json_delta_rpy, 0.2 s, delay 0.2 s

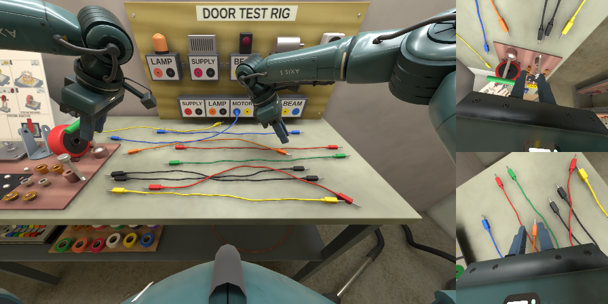R 506 -172 68, -17 -55 -82, -95 30 0, 24. L 415 309 145, -1 57 -82, -100 0 1, 24. Base. Head 0 40. Camera 114 0 334, 77 0 -64, 0 -100 0

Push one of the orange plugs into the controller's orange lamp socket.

{"right": {"position": {"x": -0.1, "y": 1.5, "z": -11.3}, "rotation": {"roll": 0.0, "pitch": 0.0, "yaw": -0.3}}}
